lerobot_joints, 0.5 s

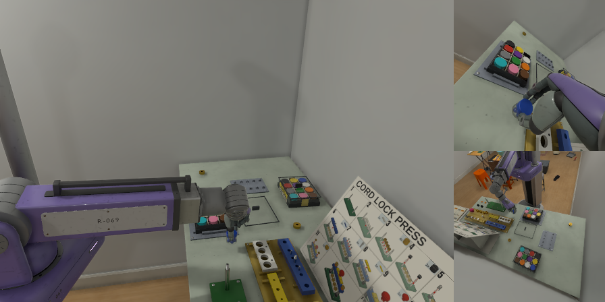R joints -24 84 33 36 -71 -75, 502 317 876, 0 0 -100, -1 100 0, 28, tips 15 24 122, 24 67 123, 6 67 123, -8 30 74, -17 31 65. Torso joints 632. Base. Camera 574 -462 1539, -11 90 -43, 99 13 1
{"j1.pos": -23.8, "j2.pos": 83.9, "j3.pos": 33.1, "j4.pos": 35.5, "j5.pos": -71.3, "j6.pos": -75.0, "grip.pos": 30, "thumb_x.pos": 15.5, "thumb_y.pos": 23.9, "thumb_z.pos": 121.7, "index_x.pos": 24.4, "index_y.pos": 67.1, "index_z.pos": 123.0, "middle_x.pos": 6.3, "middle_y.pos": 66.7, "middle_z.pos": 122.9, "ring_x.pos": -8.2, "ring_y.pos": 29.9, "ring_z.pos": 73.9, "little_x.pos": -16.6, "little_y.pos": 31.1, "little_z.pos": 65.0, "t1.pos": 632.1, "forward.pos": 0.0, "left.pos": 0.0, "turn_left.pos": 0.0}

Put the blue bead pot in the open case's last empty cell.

{"j1.pos": -35.5, "j2.pos": 87.2, "j3.pos": 28.4, "j4.pos": 28.2, "j5.pos": -61.7, "j6.pos": -51.6, "grip.pos": 14, "thumb_x.pos": 17.2, "thumb_y.pos": 43.6, "thumb_z.pos": 115.5, "index_x.pos": 22.2, "index_y.pos": 55.3, "index_z.pos": 120.8, "middle_x.pos": 6.0, "middle_y.pos": 54.9, "middle_z.pos": 119.0, "ring_x.pos": -8.1, "ring_y.pos": 28.1, "ring_z.pos": 67.2, "little_x.pos": -16.2, "little_y.pos": 30.1, "little_z.pos": 58.6, "t1.pos": 632.0, "forward.pos": 0.1, "left.pos": -0.2, "turn_left.pos": 0.0}
